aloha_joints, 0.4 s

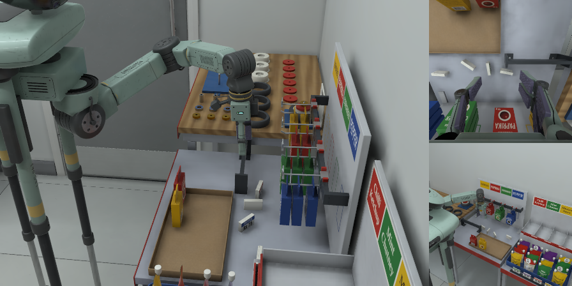R joints -57 104 74 105 76 99 128, 705 19 205, 8 1 -100, -1 100 1, 74. Torso joints 614. Base. Camera 767 -1146 918, -11 85 -52, 99 12 0
[-0.997, 1.818, 1.292, 1.836, 1.320, 1.725, 2.238, 0.62, 0.614, 0.000, 0.000, 0.000]

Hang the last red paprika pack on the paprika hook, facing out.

[-1.089, 1.834, 1.273, 2.070, 1.146, 1.721, 2.080, 0.62, 0.613, 0.000, 0.000, 0.000]
